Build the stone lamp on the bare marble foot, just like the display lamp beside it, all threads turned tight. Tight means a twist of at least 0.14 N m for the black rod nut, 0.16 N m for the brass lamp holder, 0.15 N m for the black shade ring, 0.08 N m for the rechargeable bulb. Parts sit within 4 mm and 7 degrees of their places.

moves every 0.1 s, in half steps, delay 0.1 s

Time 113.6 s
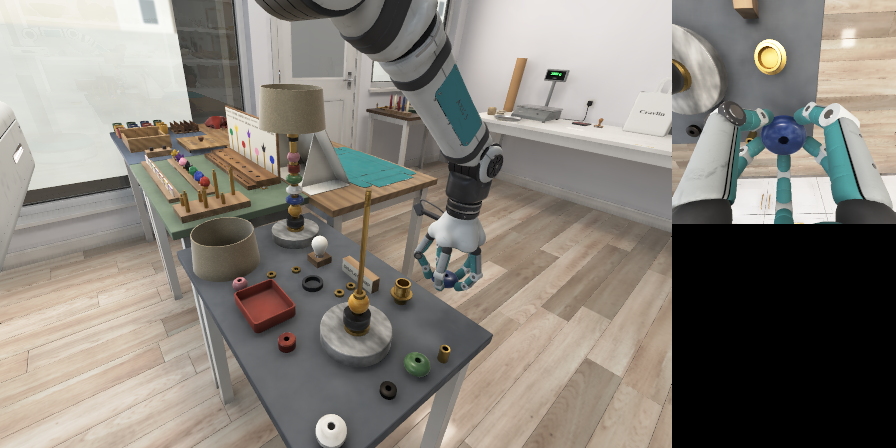C529 R560601385500600500595500469048t500466646i532490647m519525646r482525646l469490646e492481335

R499460499e500468500
R500468497e500474500
R498482496
hold
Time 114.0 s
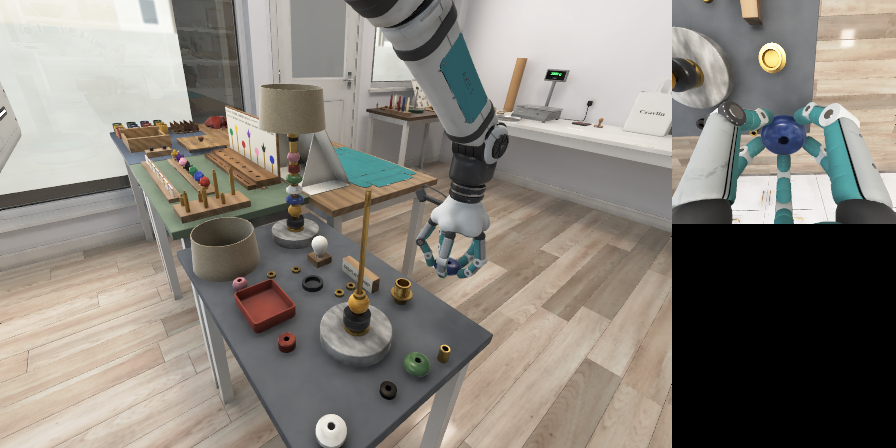C529 R560593385500600500595500469048t500466646i531490647m519525646r482525646l469490646e492473335

hold
hold
hold
R488478495500502500500
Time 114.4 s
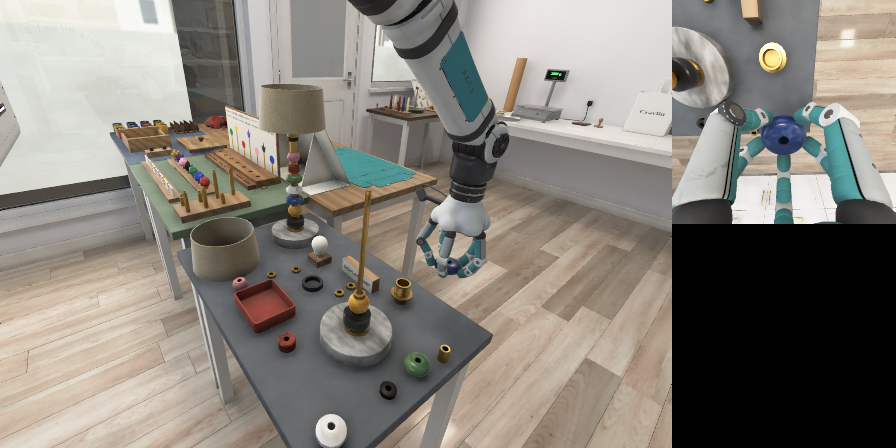C529 R560594385500600500595500469048t500466646i531490647m519525646r482525646l469490646e492472335

R474456490500504500500
R461432486500506500500
R448420482500506500500
R444408481500506500500
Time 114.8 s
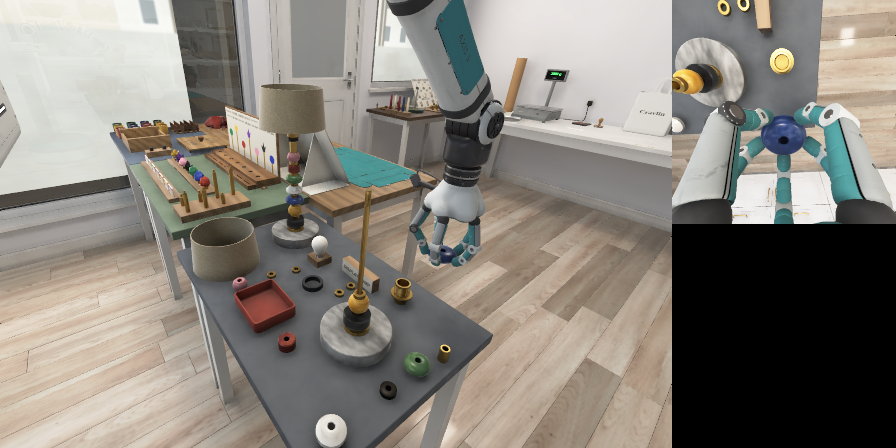C529 R554583383500600500594500466048t500466646i531490647m519525646r482525646l469490646e490460335

R441404478500508500500
R441404478500508503500t500509497m494491496r506491496l513502495
R440404479500508503500
R440404480499508501500
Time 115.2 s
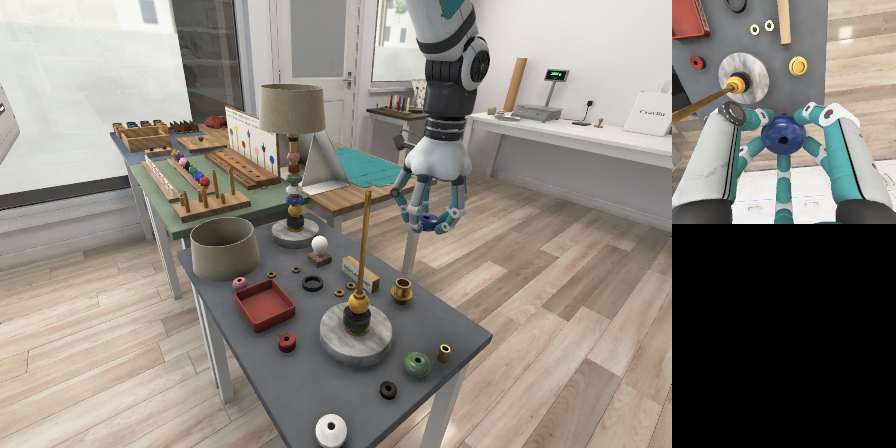C529 R539561378500600500592500460048t500466646i531490647m519525646r481525646l470490646e479431330

R438404478499508501500
R437408477499508501500
R434412477499508501500
R434422477500508500500
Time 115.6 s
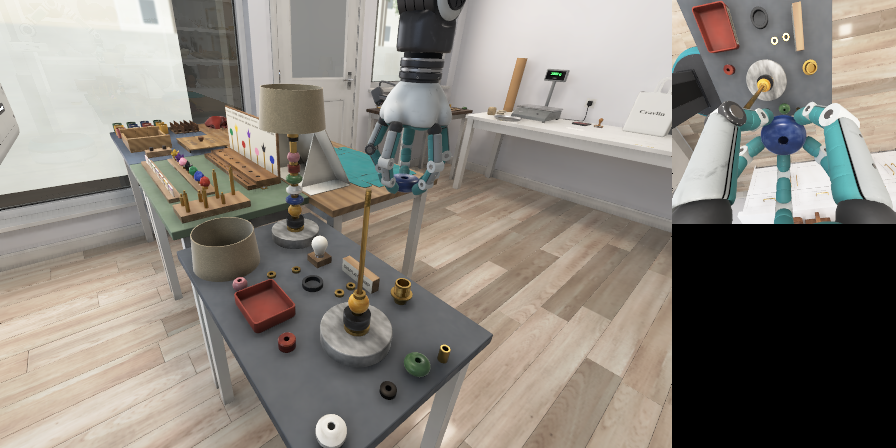C529 R527543374501600500590499456048t500466646i531490647m519525646r481525646l470490646e469417324

R437436477501506501500
R450456481500504503500
R466472487499504501500
R484486493
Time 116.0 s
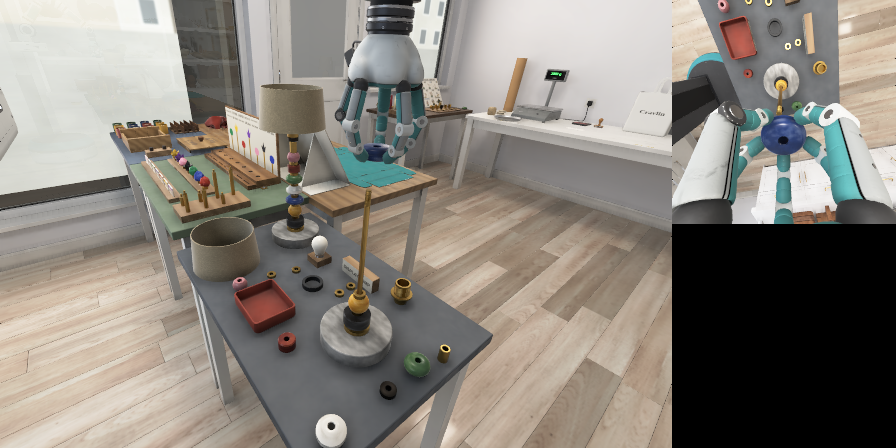C529 R515532370500600500588500452048t500466646i531490647m519525646r481525646l470490646e457405317

hold
hold
R500518497
R501538496t500508497i488502496m495493497r505493497l511502496
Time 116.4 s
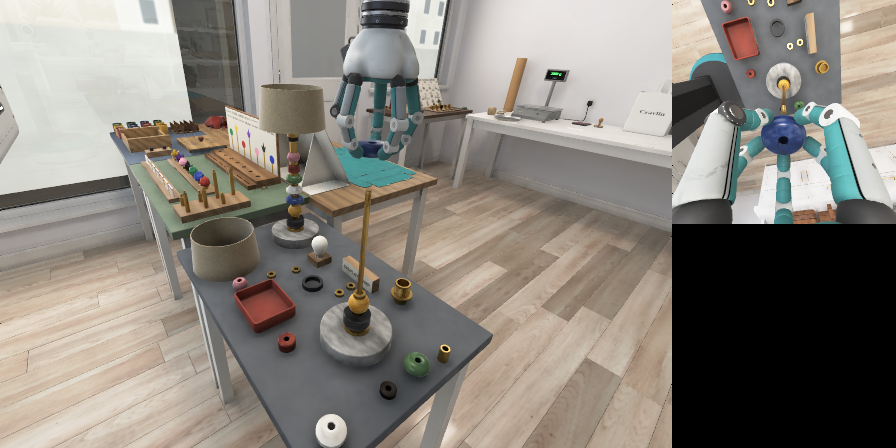C529 R514531370500600500587500451048t500466646i531490647m519525646r481525646l470490646e455404316

R501552496t500507497i489502496m496493497r504494497l510502496
R500554497r504494498l510502497
R498542496i490501497m496494498r504495498l509502497
R498526496t500506498
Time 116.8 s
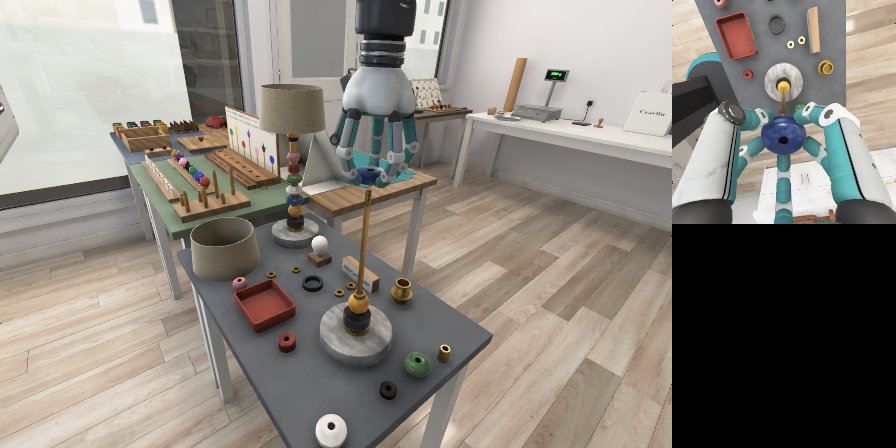C529 R514543370500600500587500451048t500466646i531490647m519525646r481525646l469490647e461409321

R498518496i491501497
R500516497m496495498r503495498l509501497
R500520497
R500524497
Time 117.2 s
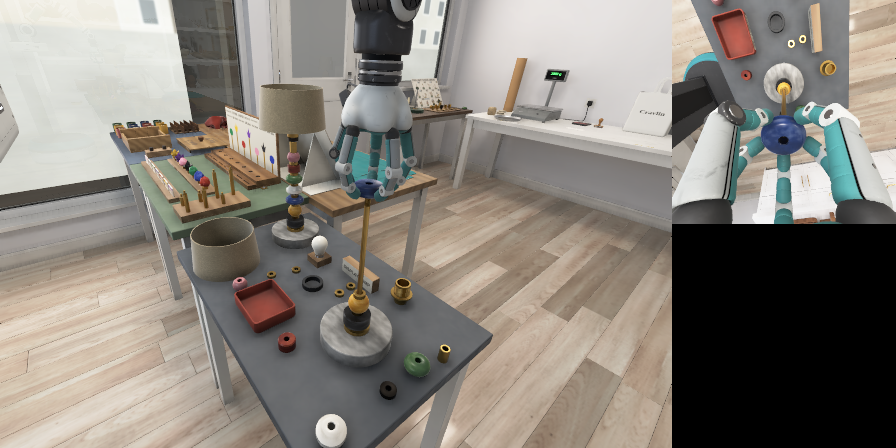C529 R514548370500600500587500451049t500466646i532490647m519526646r481525646l469490647e463411322

R500526497m497495498
R500522497
R500512497
hold
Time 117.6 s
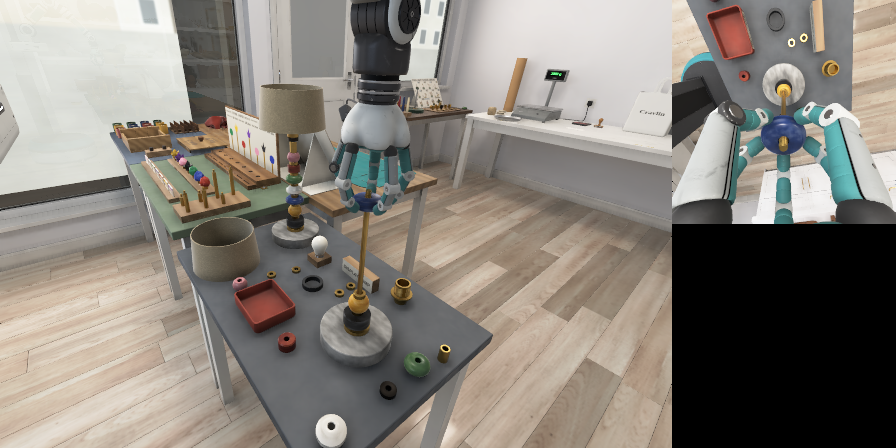C529 R514553370500600500587500451049t500466646i532490647m519525646r481525646l469490647e464413324

R498498496
hold
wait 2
Ri502499500m501501500l498499500
hold
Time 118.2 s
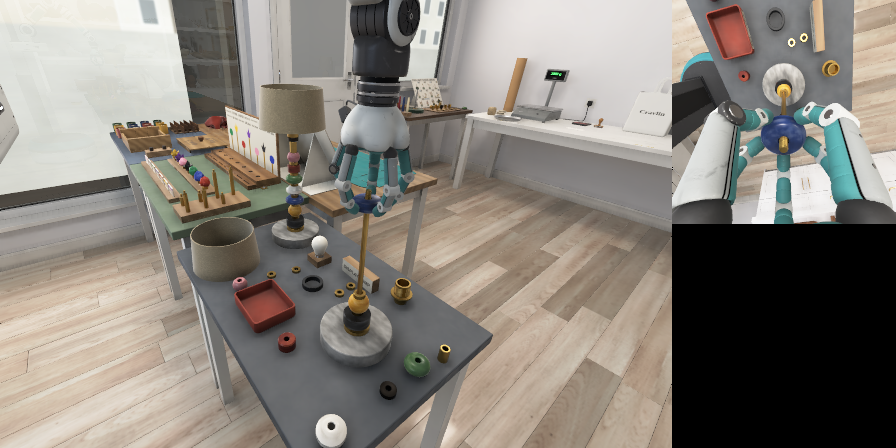C529 R514553370500600500587500451049t500466646i532490647m519525646r481525646l469490647e465414324

Rm501501500
Ri502499500m501501500l498499500
Rm501502500
Rl498499500
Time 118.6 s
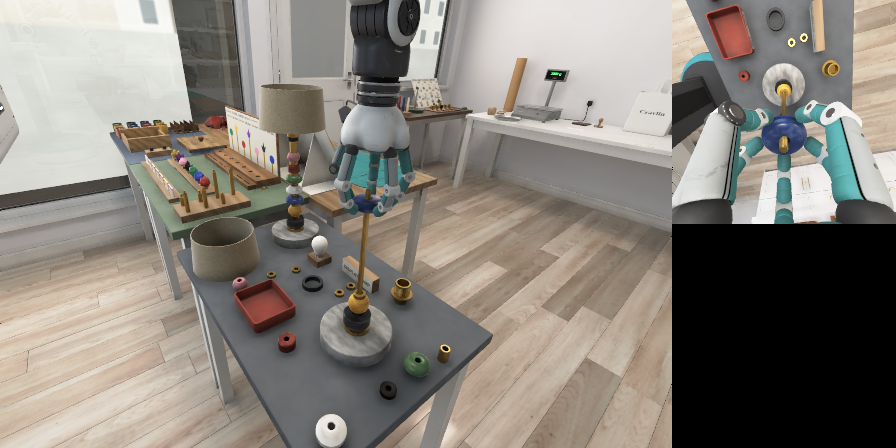C529 R514553370500600500587500451050t500467646i534489647m521527647r482526646l467489647e465413324

hold
hold
hold
R500502497505500494500i510497500m507510500l487496500
R498508496510500490500
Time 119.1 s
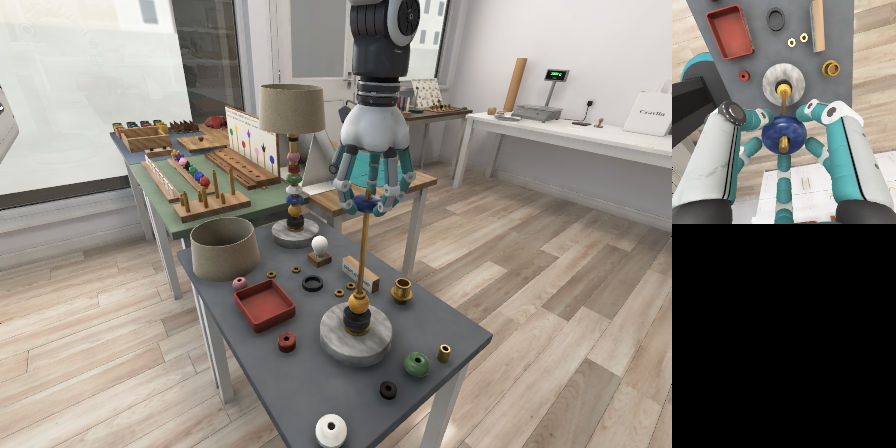C529 R514553370501600500587500451051t500467646i536488647m522529647r482526646l465488647e464413324

R497508494514500485500l487496500
R497508494516500482500l491497500
R497508494516500482500
R497510494516500482500
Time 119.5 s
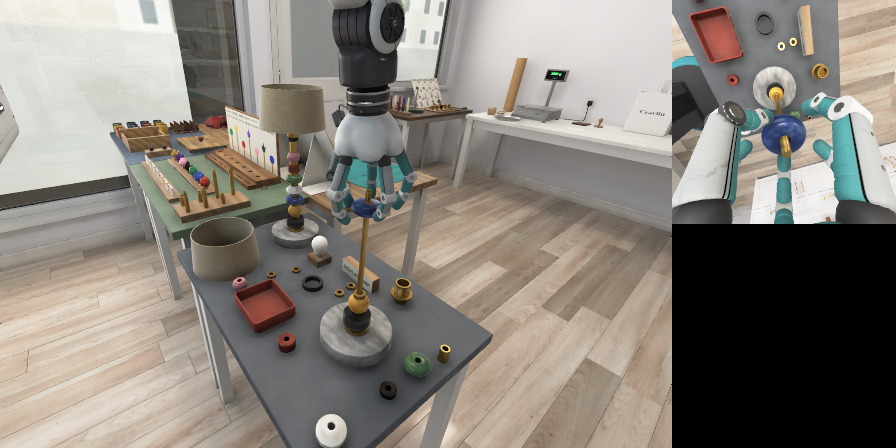C529 R514555370510599509587495451059t500467646i545485647m528538647r482526646l451483647e463411322

R497510494516500482500
R497510494516500482500
R497510494516500482500
R497510494518500481500
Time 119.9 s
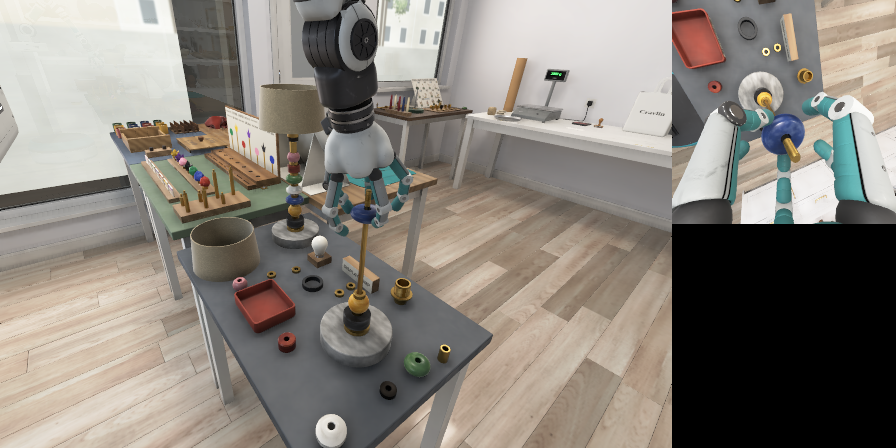C529 R514558369523595521586490450059t500467646i545485647m528539647r481526646l448482647e462410321

R497510494518500481500
R497514494516500482500
R497526494514500485500
R498542496511500488500
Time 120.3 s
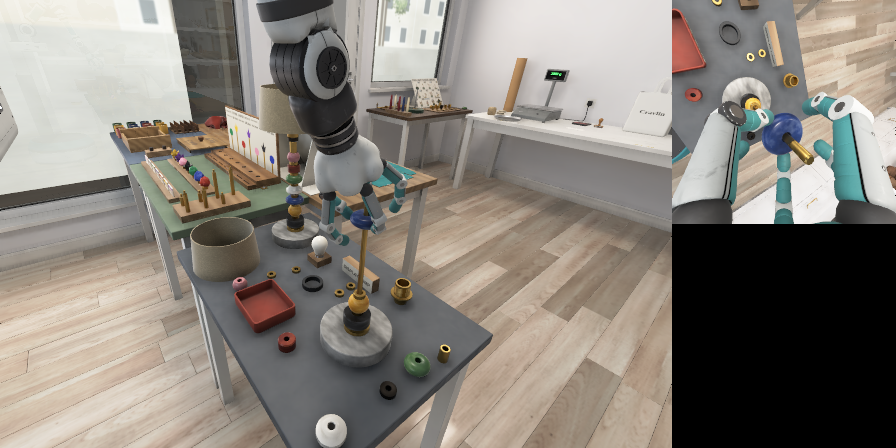C529 R513560369536588532584485448059t500467646i545485647m528539647r481525646l448482647e463411322

R500558497
R500570497
R500576497501500499500
R500576497
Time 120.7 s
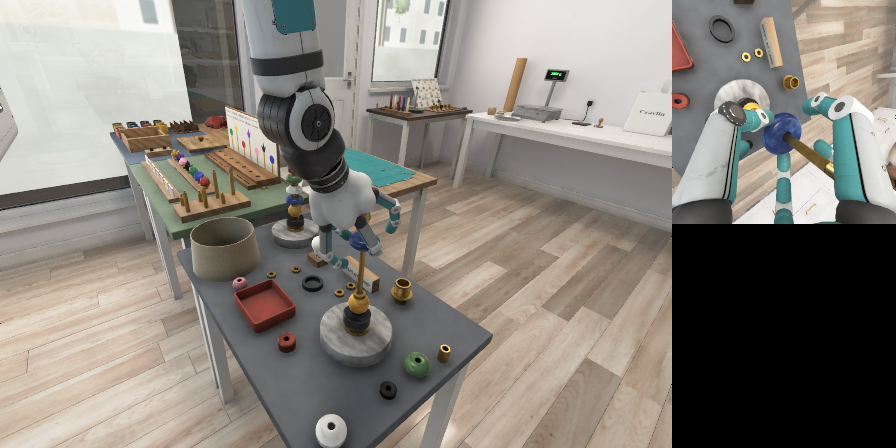C529 R513573369540584536584483448059t500467646i545485647m528539647r481525646l448482647e470421329

R500574497
R500572497
R500560497
R500544497
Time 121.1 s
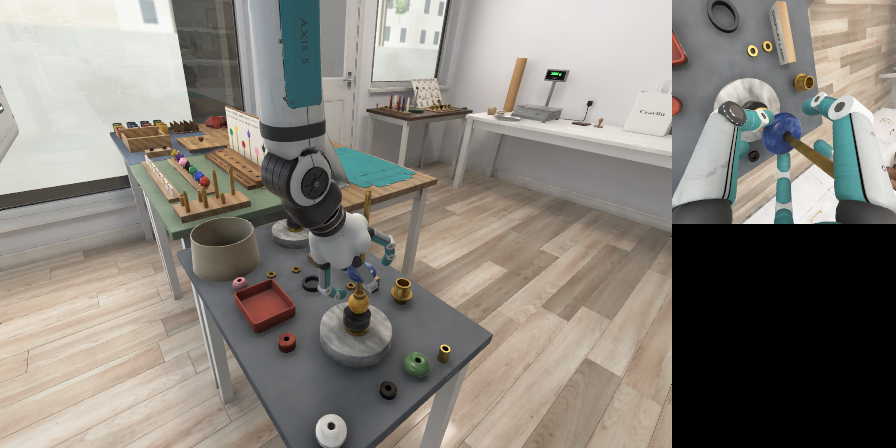C529 R513591369540584537583483448059t500467646i545485647m528539647r481525646l448482647e479439337

R500530497
R500520497
R501510499
hold
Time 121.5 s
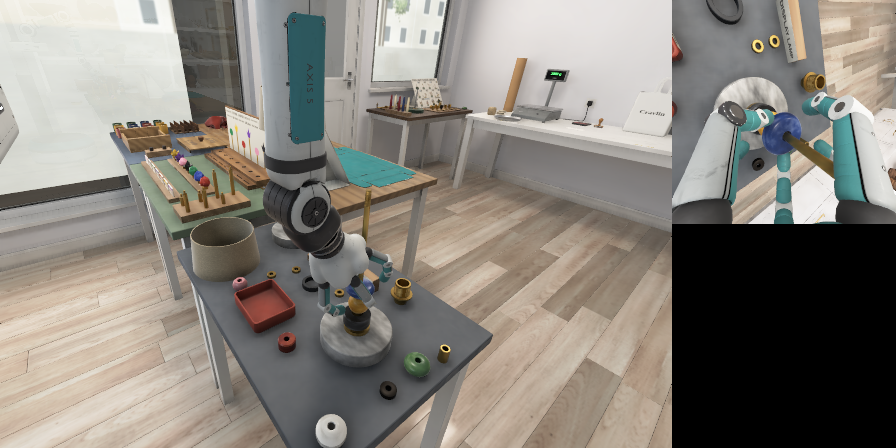C529 R513598369540584537583483448059t500467646i545485647m528539647r481525646l448482647e480444339

hold
Rt500502499r501497499
R500500497t500499500r500499500
Ri501500500r499500500
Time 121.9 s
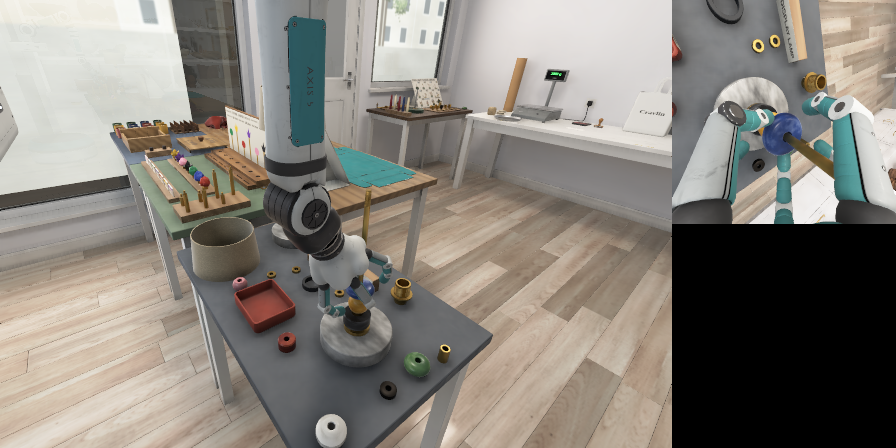C529 R513598369540584537583483448059t500467646i545485647m528539647r481526646l448482647e480444338

Rm501501500r499501500l499500500
Rt500499500i502499500m501502500l498499500
R498498496i501500500m501501500l499500500
Ri499500500m500499500l501500500
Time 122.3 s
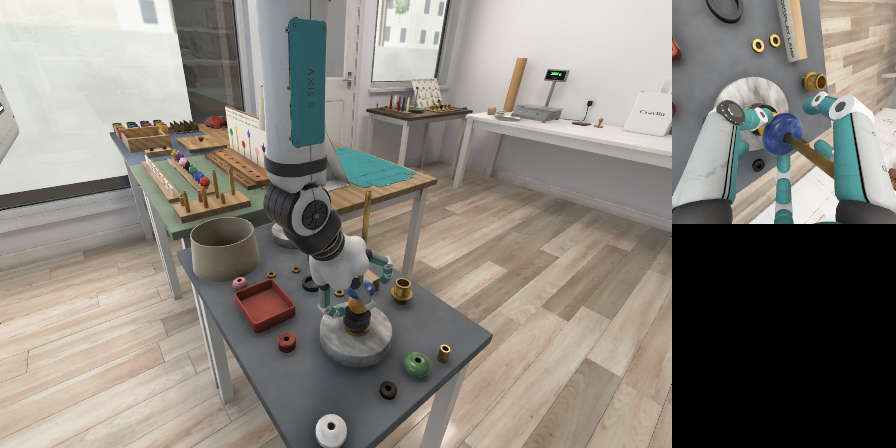C529 R513598369540584537583483448062t500465646i546485647m529540647r480527646l447482647e480444339

R498498496t500499500m499498500r499501500
R490490490t500495500i497501500m498498500r497504500l502501500
R478474480t500494501i497501500m498498500r495507500l503502500
R466458469i496501500m498497500
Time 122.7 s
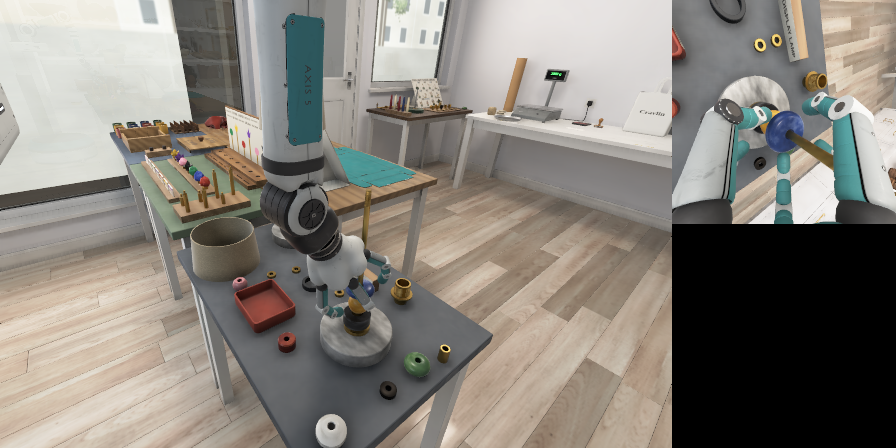C529 R512597368540584537583483448065t500462646i545485647m528538647r479529646l448482647e480443338

R457446458t500497500i497501500m498497500l503501500
R457446458i497501500m498497500l503501500
R468460467t500499500m498498500l503501500
R480476481l503501500
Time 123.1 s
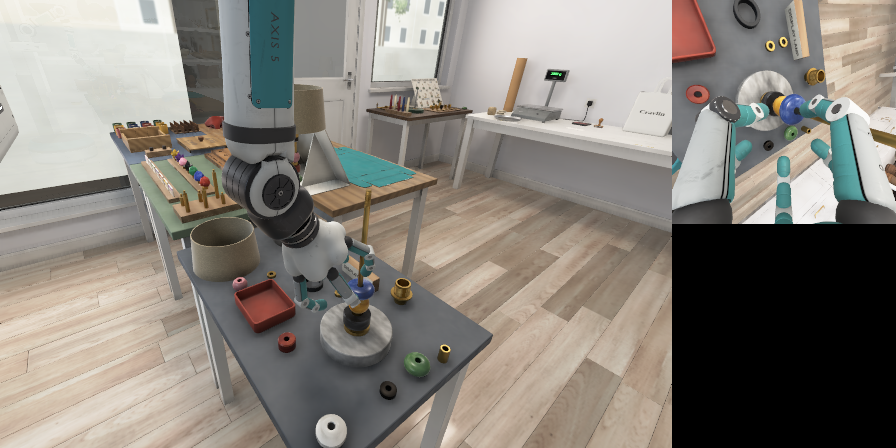C529 R503586360540584537583483448069t500458646i541486647m526535647r475534647l452484647e476433335

Rl503501500
Rl503501500
Rl503501500
R500498497l503501500
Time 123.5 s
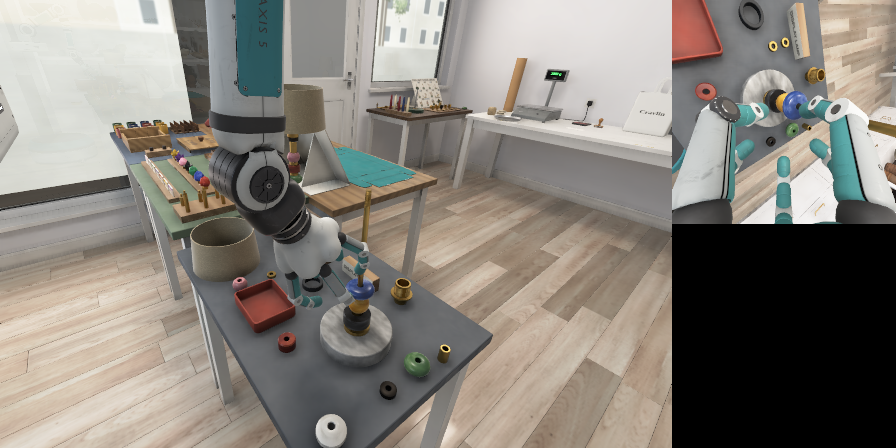C529 R501584358540584537583483448068t500458647i540487647m525534647r475534647l455485647e475430334

Rt500498501i504499501m501502501r499502501l499500501
Rt500486503i516495502m508511503r492512503l480494502
Rt500471504i541487501m517524503r482525504l455486497
Rt500463500i563480485m521529500r477532500l443482487
Rt500469497i548485485m520528496r480528496l452484480
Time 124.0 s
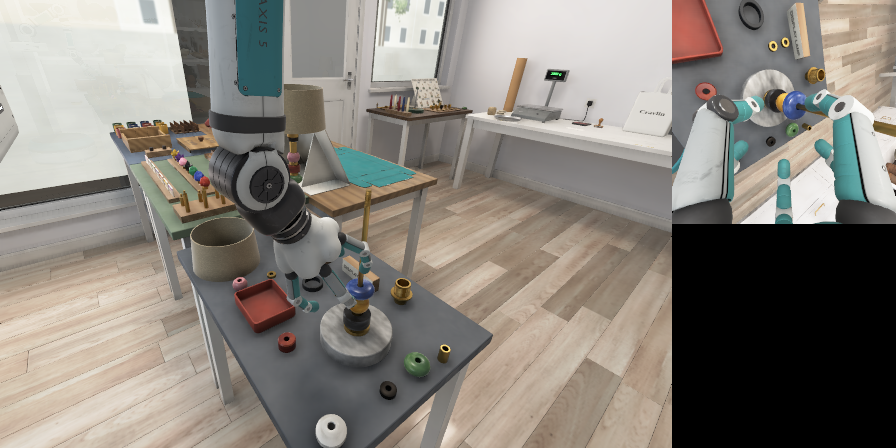C529 R501584358540584537583483448096t500443650i558481650m533545650r467545650l436480650e475430334

Rt500480496l478493488
Rt500489497i512496491l488496490
Ri510497492m502503499l494498495
Rt500499500m501501500l495498496
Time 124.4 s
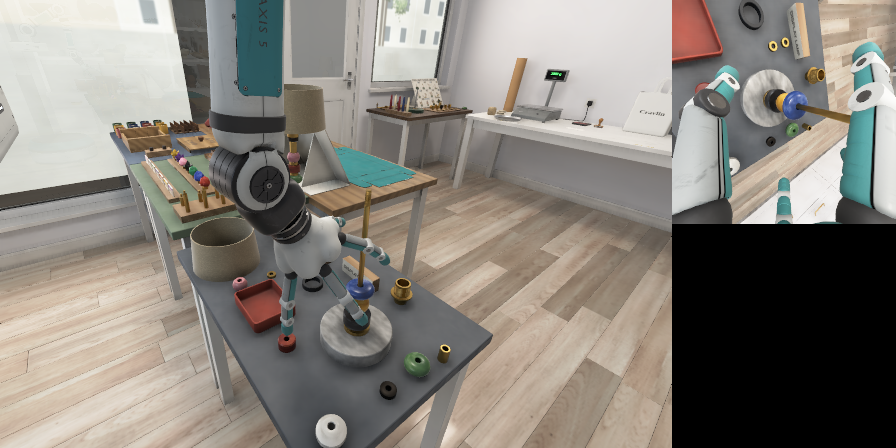C529 R501584358540584537583483448158t500411647i606466635m552572647r448572647l392465633e475430334

R497500497499498501500t500506500m499498500r501498500
R483506501493488502500t500510500m496495500r503495500
R463516507486476501500t500511500m495492500r505493500
R446528520477460501500t500510500m494492500r506492500
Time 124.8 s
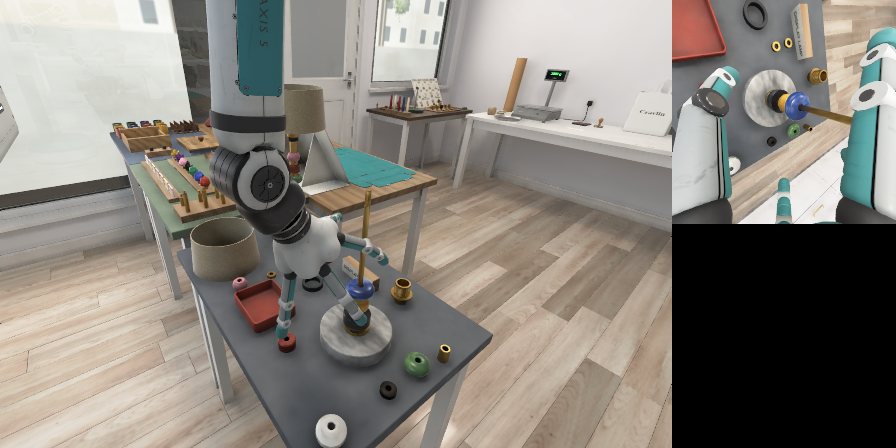C529 R500585358538585536585482451156t500415647i613464629m551570647r449570647l387463629e474430334

R440536535472448504500t500508500m494492500r506492500
R444540552469440504500t500506500m494492500r506492500
R452542570469436504500t500505500m494491500r507491500
R462544585468436505500t500505500m493491500r507491500
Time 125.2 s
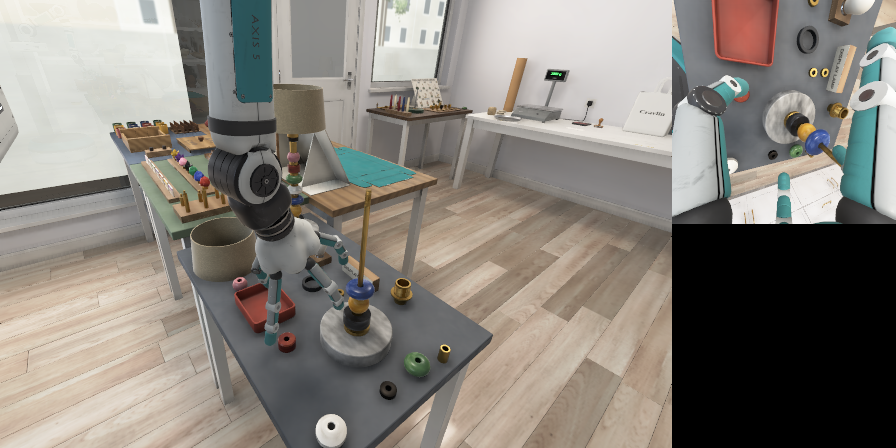C529 R486594368523593529597477496129t500427647i613464629m542559647r457559647l387463629e466435345

R474542593469436507500t500506500m493491500r507491500
R478542597472438507500t500507500m493491500r507491500
R477540596475440507500t500507500m493491500r507491500
R476538590476444508500t500508500m493490500r507490500
